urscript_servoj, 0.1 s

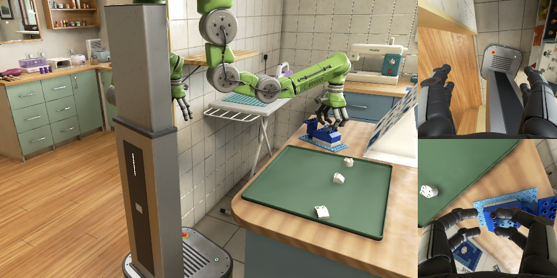R joints 30 6 54 51 125 142 25, 497 -439 100, 0 0 -100, 36 93 0, 26, tips 19 -22 129, 18 20 128, -18 20 128, -18 -20 128. L joints 1 -48 18 146 111 158 -150, 193 200 78, 0 0 -100, 18 -98 0, 126, tips 18 74 147, 18 -74 147, -18 -74 147, -18 74 147. Torso joints 755. Base. Camera -705 -986 549, 63 68 -38, 73 -69 -1
servoj([0.5271, 0.1061, 0.9351, 0.8830, 2.1733, 2.4798, 0.4418]) # right
rq_move(202) # right
set_thumb([0.019, -0.022, 0.129]) # right
set_index([0.018, 0.020, 0.128]) # right
set_middle([-0.018, 0.020, 0.128]) # right
set_ring([-0.018, -0.020, 0.128]) # right
servoj([0.0136, -0.8380, 0.3164, 2.5565, 1.9333, 2.7618, -2.6137]) # left
rq_move(0) # left
set_thumb([0.018, 0.074, 0.147]) # left
set_index([0.018, -0.074, 0.147]) # left
set_middle([-0.018, -0.074, 0.147]) # left
set_ring([-0.018, 0.074, 0.147]) # left
set_torso([0.755])
set_base([0.000, 0.000, 0.0000])

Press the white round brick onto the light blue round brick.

servoj([0.6187, 0.0832, 0.9258, 0.9184, 2.1652, 2.4893, 0.5078]) # right
rq_move(224) # right
set_thumb([0.019, -0.015, 0.127]) # right
set_index([0.018, 0.011, 0.125]) # right
set_middle([-0.018, 0.012, 0.125]) # right
set_ring([-0.018, -0.011, 0.125]) # right
servoj([0.0136, -0.8377, 0.3171, 2.5555, 1.9327, 2.7622, -2.6140]) # left
set_base([0.000, 0.000, 0.0002])
